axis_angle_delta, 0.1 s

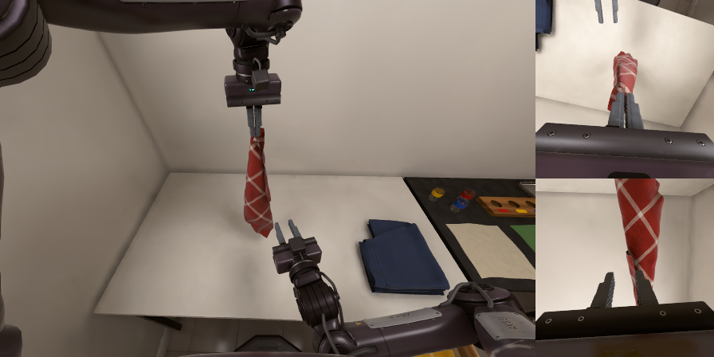R 421 -49 1155, 95 25 -21, -25 97 0, 30. L 546 29 1392, 0 0 -100, -14 99 0, 2. Base. Head 0 46. Camera 137 -3 1647, 70 0 -72, 0 -100 0

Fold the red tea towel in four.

right position: 1.6 2.4 0.0; rotation: 0.02 0.02 -1.00 5.9
left position: 0.0 0.1 0.0; rotation: -0.83 -0.27 0.50 0.1; gripper: 0.4
base: 0.0 0.0 0.0
head: 0.0 0.1
